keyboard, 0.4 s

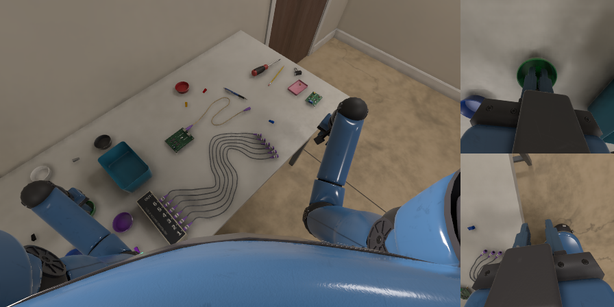R 363 704 439, 7 98 19, 75 8 -66, 30. L -526 785 185, -6 100 5, 60 0 80, 9. Base. Head -6 62. Camera 802, 0 88 47, 100 0 0

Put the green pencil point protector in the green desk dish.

L> z11
